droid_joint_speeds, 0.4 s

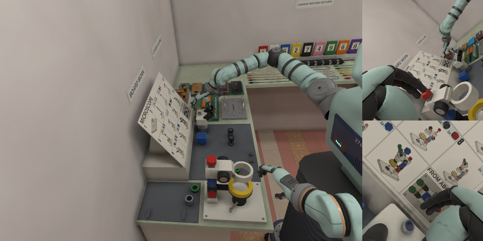R joints 60 96 -59 93 96 -53 44, 543 -494 966, 1 1 -100, 99 -16 1, 71, tips 13 -3 105, 18 81 106, 4 81 105. L joints 51 78 -16 128 122 -55 8, 419 132 1124, 20 -43 -88, -36 81 -47, 54, tips 12 -6 105, 17 -73 105, 3 -73 105. Torso joints 222. Base. Camera 623 505 1681, 3 -79 -62, -99 5 -12

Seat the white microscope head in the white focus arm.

[-0.05, -0.02, -0.02, -0.02, -0.03, 0.06, -0.03, 0.11, 0.000, 0.000, 0.000, 0.000, 0.000, 0.000, 0.000, 0.000, 0.000, 0.00, 0.00, 0.00, 0.00, 0.00, 0.00, 0.01, 0.33, 0.000, 0.000, 0.000, 0.000, 0.000, 0.000, 0.000, 0.000, 0.000, 0.000, 0.000, 0.000, 0.000]
